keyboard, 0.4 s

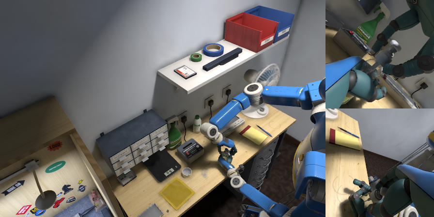R 266 1104 832, -1 100 0, 99 1 -13, 39, tips 15 20 125, 21 73 125, 4 74 125. L 295 1164 884, 42 3 91, 90 -8 -42, 0, tips 13 -42 122, 19 -35 76, 5 -33 74. Base. Camera 1975, -6 66 75, 100 9 0

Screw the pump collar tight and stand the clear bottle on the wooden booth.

R> x17 thumb 0 10 0 index 0 -9 0 middle 0 -9 0
